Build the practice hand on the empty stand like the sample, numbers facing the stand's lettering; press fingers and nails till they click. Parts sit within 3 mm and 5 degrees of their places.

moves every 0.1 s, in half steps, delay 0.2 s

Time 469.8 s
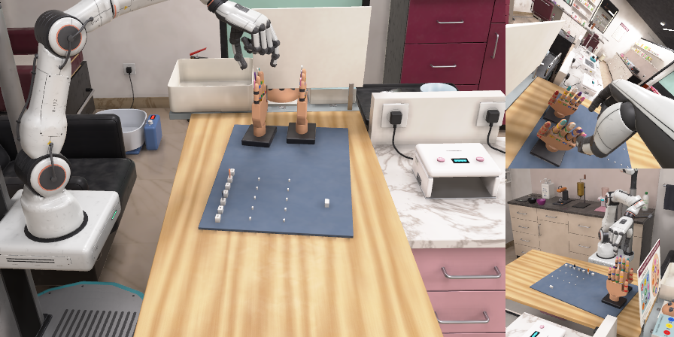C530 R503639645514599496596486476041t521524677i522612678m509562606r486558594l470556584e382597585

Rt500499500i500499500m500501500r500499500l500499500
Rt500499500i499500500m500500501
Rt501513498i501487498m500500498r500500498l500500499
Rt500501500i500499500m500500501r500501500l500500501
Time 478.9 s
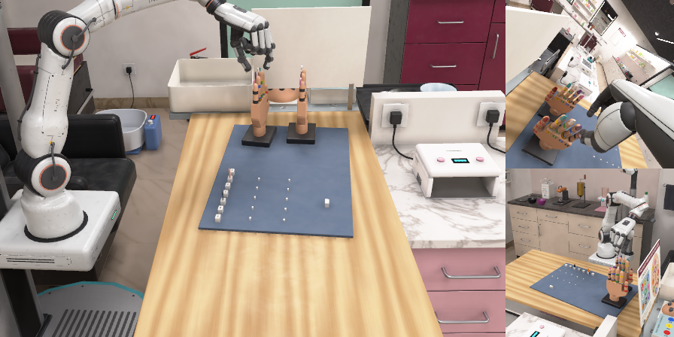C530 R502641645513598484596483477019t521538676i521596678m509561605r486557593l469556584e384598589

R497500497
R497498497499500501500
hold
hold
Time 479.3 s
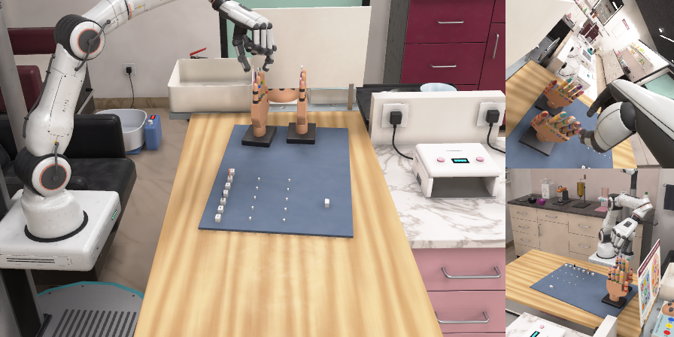C530 R502642644505597476596489474019t521538676i521596678m509561605r486557593l469556584e389602595

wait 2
Rt500498501i500502501
Rt500487503i499515503
Rt500469503i499533502
Rt500456499i500542498
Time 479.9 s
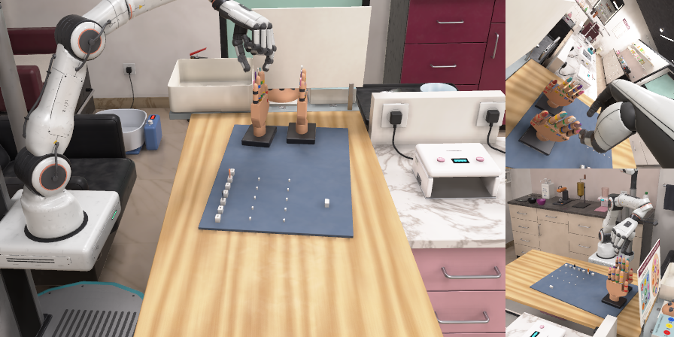C530 R502642644504597476596489474020t521538676i521597678m509561605r486557593l469556584e390602595

Rt500462496i501534495
hold
hold
hold
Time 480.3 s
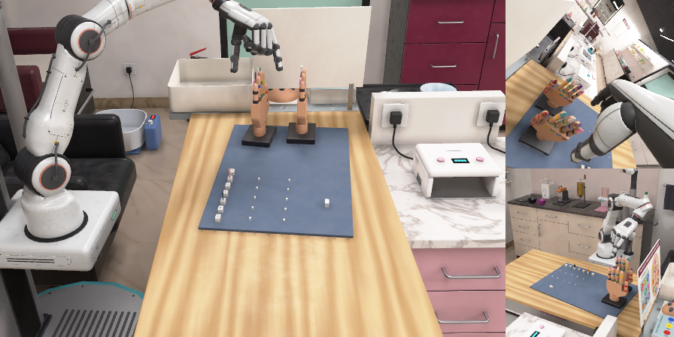C530 R502642644504597476596489474088t521493677i521642678m509562605r486557593l469556584e390602595

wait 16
Ri500497501
Rt501505501i500487502
Rt501511501i500482502
Rt500513501i500486501
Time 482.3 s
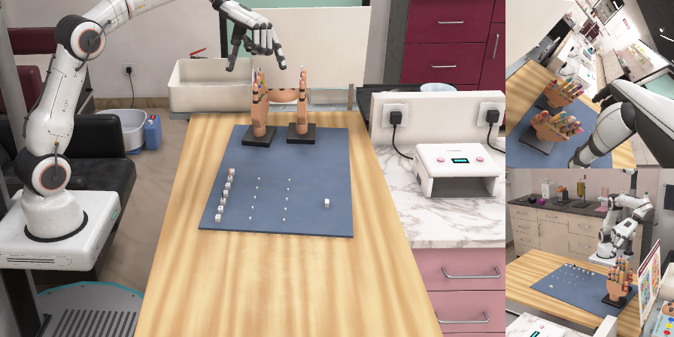C530 R502642644504597476596489474098t521485675i521648676m509562605r486557593l469556584e390602595

Rt500512500i500489500
Rt500512500i500490500
Rt500512500i500490500
Rt500512500i500489499
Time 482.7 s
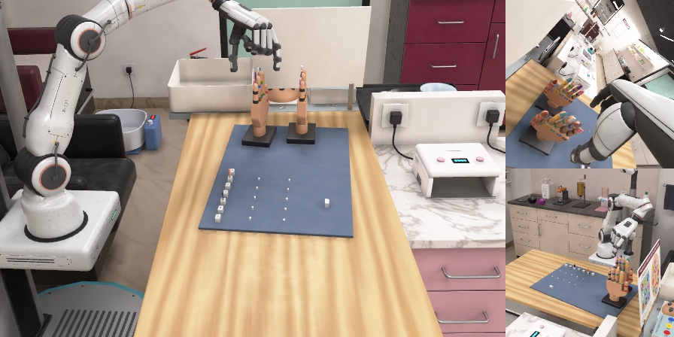C530 R502642644504597476596489474073t522500677i522627678m509562605r486557593l469556584e390602595

Rt500511500i500489493
Rt500509499i500488485
Rt500509493i502489480
Rt500510486i502490487
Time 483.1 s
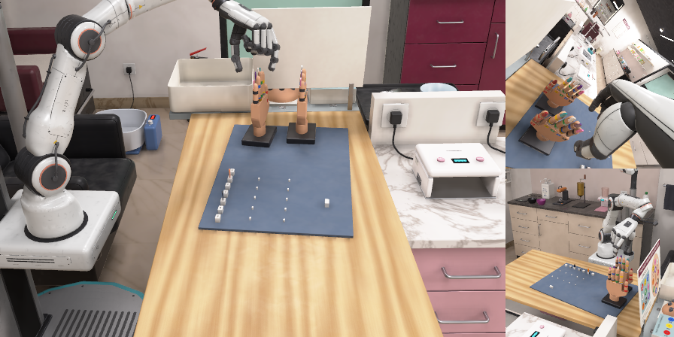C530 R502642644504597476596489474050t522515677i522611676m509562605r486557593l469556584e390602595

Rt500507487i502490495
Rt500504490i501490499
Rt502507491i501494500
Rt502511494i501495500
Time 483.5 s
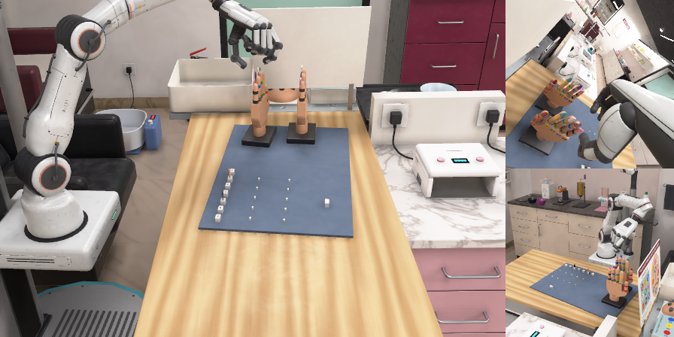C530 R502642644504597476596489474029t522528664i524596657m509562605r486557593l469556584e390602595

Rt502510496i501496500
Rt501507499
hold
Rt500502500
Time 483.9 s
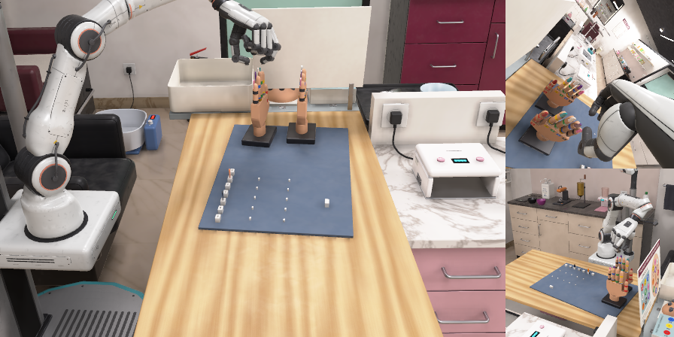C530 R502642644504597476596489474015t524539655i525588657m509562605r486557593l469556584e390602595

Rt500502500
Rt500503500
Rt500500499i500499499
Rt500503498i500496498m500500499r500500499l501500499
Rt500503500i500499500m500500501r500500501l501500500
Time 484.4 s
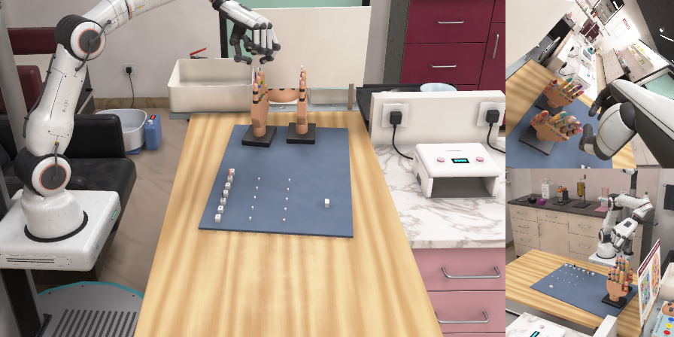C530 R502642644504597476596489474009t525544655i526587657m509562605r486557593l469556584e390602595

Rt500503499i500498499m500500499r500501500l500500499
Rt501507498i501494498m500500496r500501497l500500497
Rt500500501i500501501m500500501r500500501l500500501
Ri499503502
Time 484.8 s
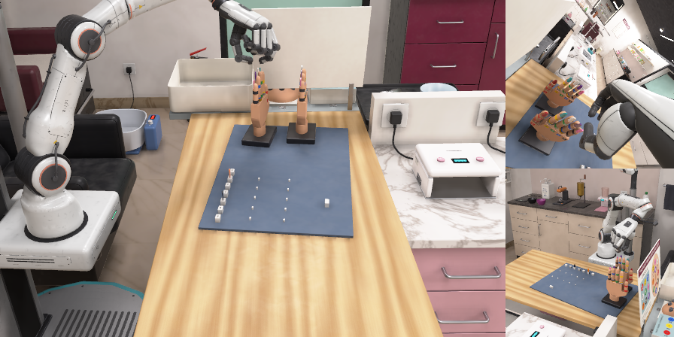C530 R502642644504597476596489474004t525547654i526585655m509561604r486557593l470556584e390602595

Rm500501503
hold
R497500497e500494500
Re499484499
Re497476497
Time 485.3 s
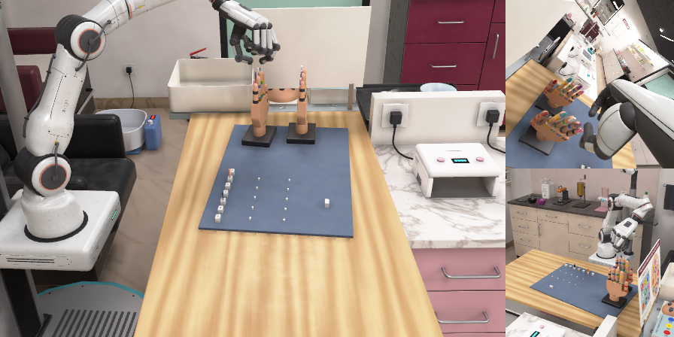C530 R502642644504597476596489474006t525547655i525586657m509562606r486557594l470556585e390602595

R499498499e497470497
Re497464497
Re497460497
Re497458497
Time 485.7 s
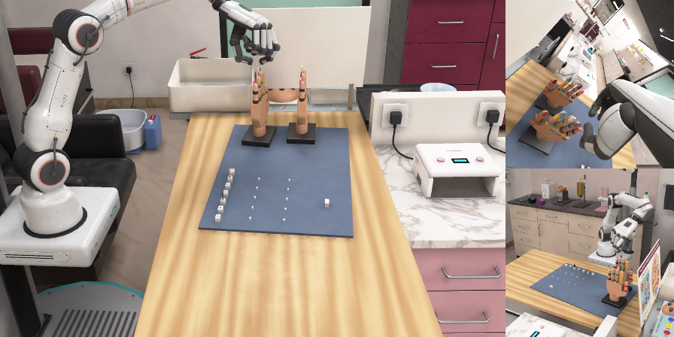C530 R502642644504597476596489474006t525547655i525586657m509562605r486557594l470556585e389598595

Re497458497
Re499458499
Re499458499
Re500460500
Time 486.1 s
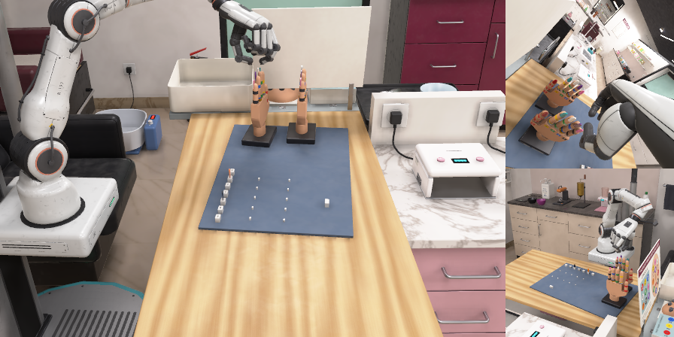C530 R502642644504597476596489474006t525547655i525586657m509562605r486557594l470556585e389589594

R499496499e500466500
Re500472500
Re500478500
hold
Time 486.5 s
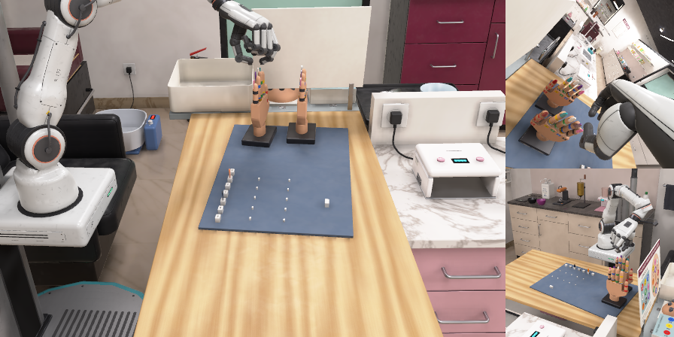C530 R502642644504597476596489474006t525547655i525586657m509562605r486557594l470556585e388580594

R497496497e500490500
hold
hold
hold
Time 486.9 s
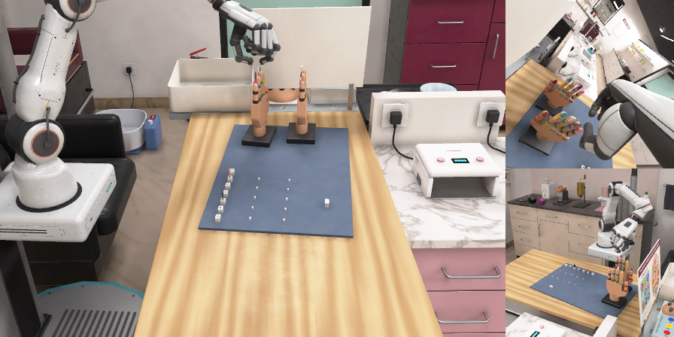C530 R502642644504597476596490474006t525547655i525586657m509562605r486557594l470556585e388577594

hold
R499512499499506499500
R499526499499510499500
R497530500500510500500
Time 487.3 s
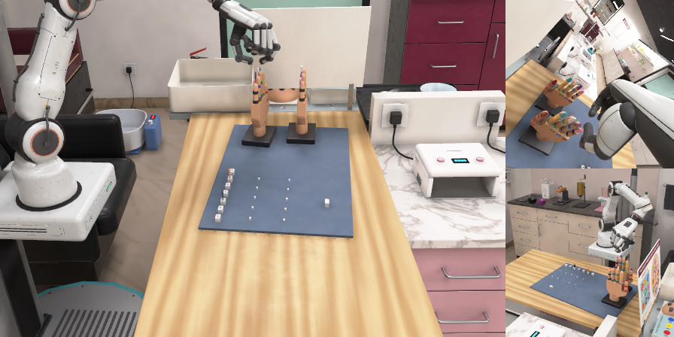C530 R502642644504597476596489474006t525547655i525586657m509562605r486557594l470556585e388576594

R496520498500506500500
R497514497
R499512499500502500500
R499508499
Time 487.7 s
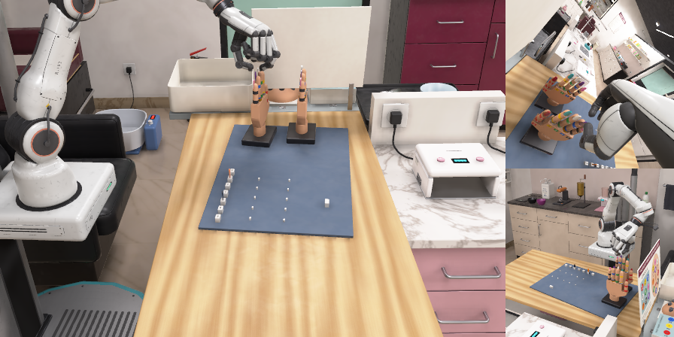C530 R502647645503597475594489468006t525547655i525586657m509562605r486557594l470556585e390578596

R499504499
hold
R497498497
hold
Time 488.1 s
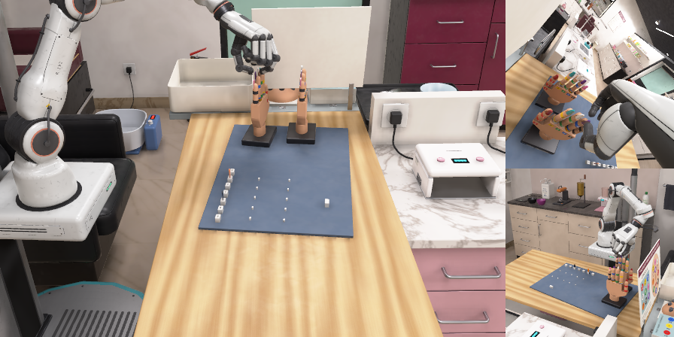C530 R502650645503597475594489467006t525547655i525586657m509562605r486557594l470556585e391578596

hold
Rt500505500i501497500
Rt500507500i501495500
Ri501494500
Rt500503500i500494500
Rt499498500i500494500
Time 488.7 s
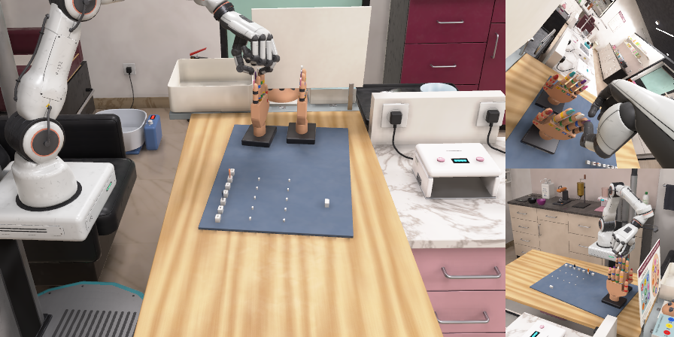C530 R502650644503597475594489467001t525551655i526584657m509562606r486557594l470556585e390578596

Ri500494500
Rt500501499i500498499r500500499l500500499
Rt501507498i501496497m500500497r500500497l500500498
Rt502511496i502492495m500499495r500500496l501500496
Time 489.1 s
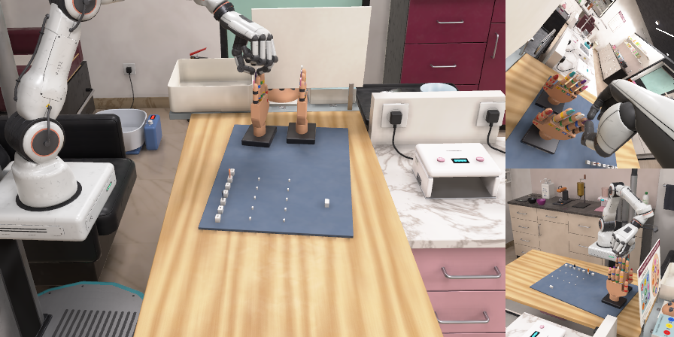C530 R502650644503597475594489467000t524552655i526577658m509562605r486557594l470556585e390578596

Rt501511495i502490495r500500496l501501496
R499494499m500500495r500500496l501501496
Rt501510495m500500495r499500496l501501496
R499492499t501511495m500500496r499500496
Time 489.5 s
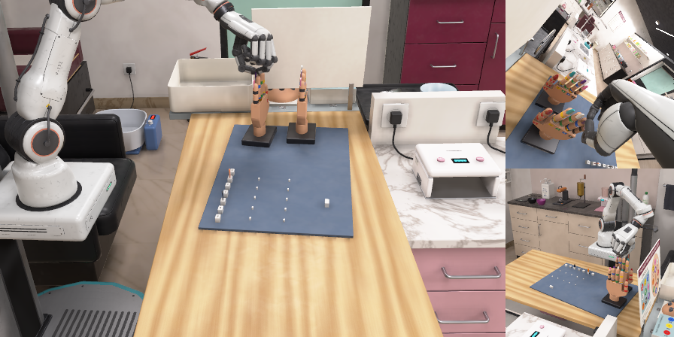C530 R502650644503597475594489467000t525556654i527574656m509561601r486557590l470556581e390578596

R497492497i502491495m500500496r500501496l500501497
R496490498m500500496r500501496l500501497
Ri501490495m500500496r500501496l500501497
R499494499i501490494m500501496l500501497
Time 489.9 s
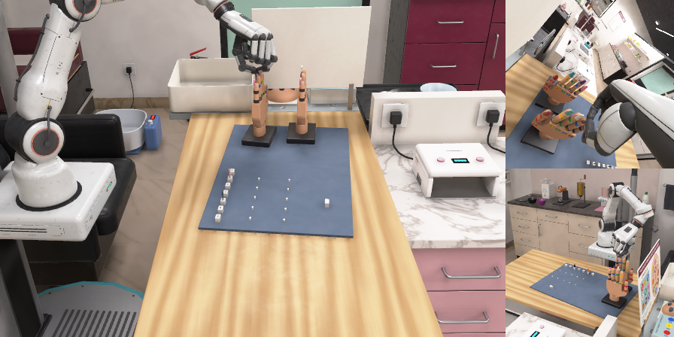C530 R502649644503597475594489467000t524556654i527574656m509562595r486557585l470557577e390578596

Rt502511495r499502498
hold
Rm500502499r500502499l500501499
hold
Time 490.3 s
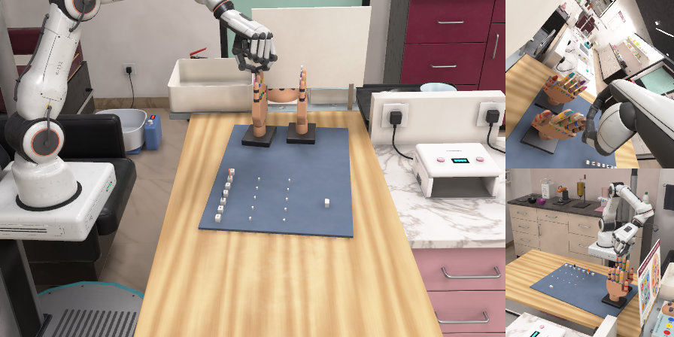C530 R502649644503597475594489467000t524557654i528574657m509562590r486558581l469559573e390578596

Rr500502499
R497492497
hold
R499490499
R497492500
hold
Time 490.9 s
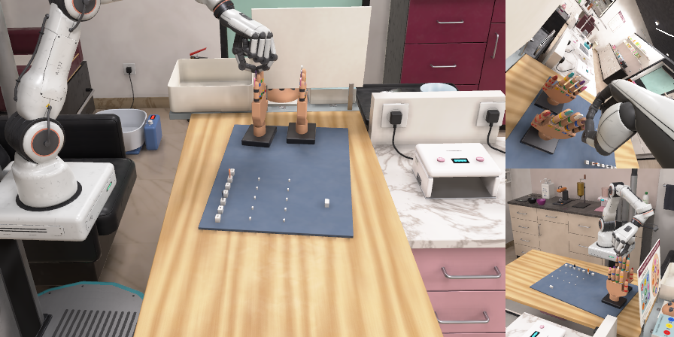C530 R502648644503597475594489467000t525557655i528574657m509564589r486561580l469560572e390578596

hold
hold
R497500497
R497502497
R499504499
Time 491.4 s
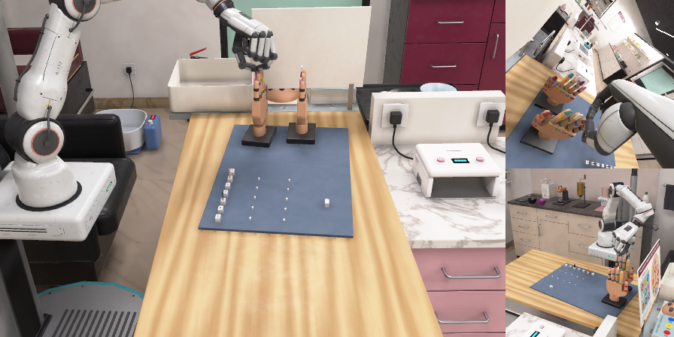C530 R502648645503597475594489467000t525557655i528574657m509564589r486561580l469560572e390578596

R499502499501498499500
R499502499
R497500497
R497502497
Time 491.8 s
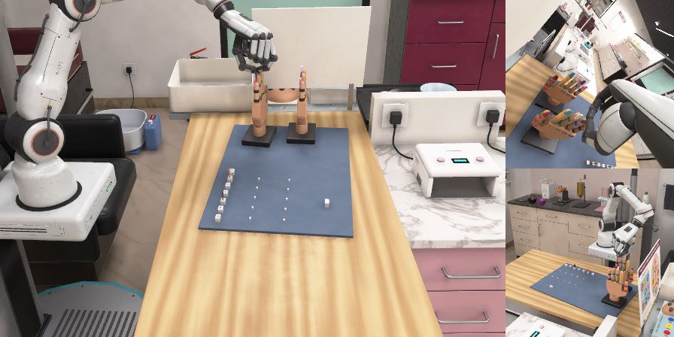C530 R502649645503597475594489468000t525557655i528574657m509564589r486561580l469560572e390578596

hold
hold
hold
Rt501505497i500495497
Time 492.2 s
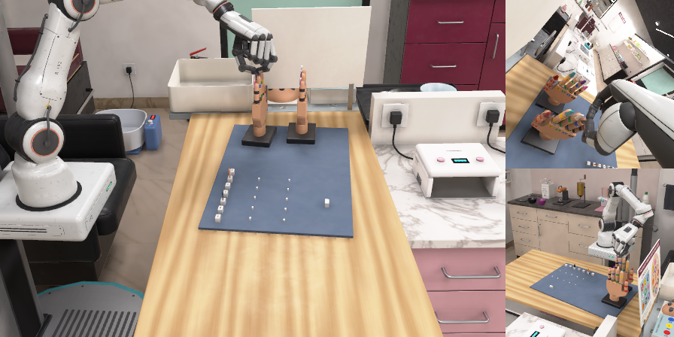C530 R502650644503597476594489468000t525557655i528574657m509564589r486561580l469560572e390578596

R499498499t500500501i500499500
R499496499t500499500i500501500
Rt500499500i500502500
R497492497t500498499i500502499
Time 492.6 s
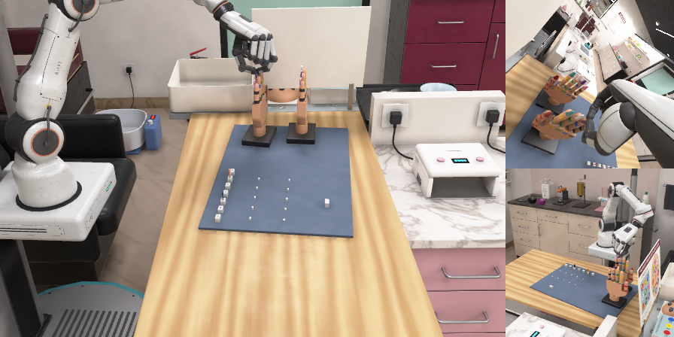C530 R502650645503597476594489468000t524556655i528575657m509564589r486561580l469560572e390578596

R497486497t500497499i500502499
R499478499t500492500i499509500m500498506r500497504l501498504
R499474499t500491500i498511500m500497510r500496505l500499505
R499470499503498497500t500494500i498508500m500498511r500498508l501496506
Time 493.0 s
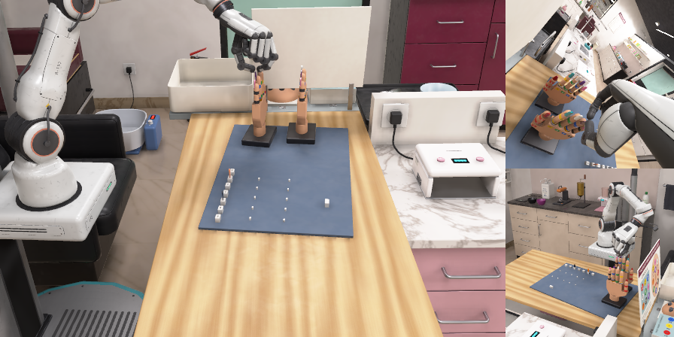C530 R501648644503597476594489468000t524553654i528578656m509564589r486561580l469560572e390577596

R497470497509496495500m499500508r500499505l501498506
R497476497515494489500i499501500m499500505r500500503l500500504
R497484497518492487500m500500503r500500503l500501504
R497488497519490488500m500500502r500500503
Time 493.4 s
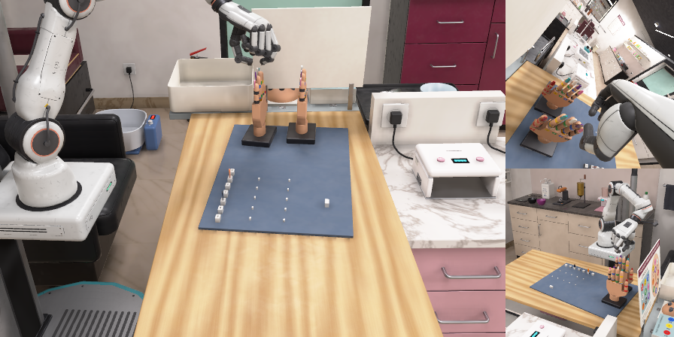C530 R502642645507598480594487469008t524545654i525588656m509562602r486557588l469556580e388576594

R497490497519492488500r500500503
R497494497512496492500r500500503l501499501
R499496499504498496500
Rl501499501
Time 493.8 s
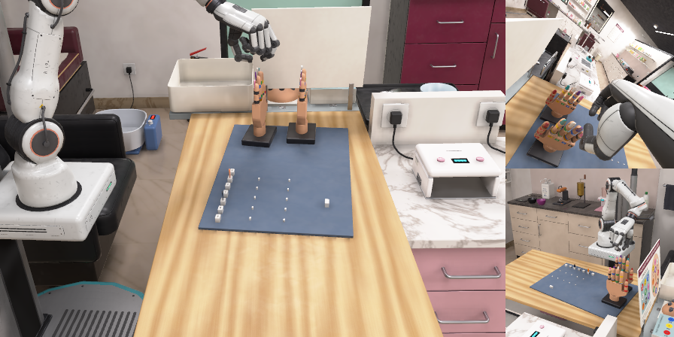C530 R502640645516599494595483473009t524545654i525589656m509561605r486557592l469557583e381572586

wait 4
Rt500499502i499501503
Rt500489512i497513514
Rt499468521i496535521
Rt501453518i497549514
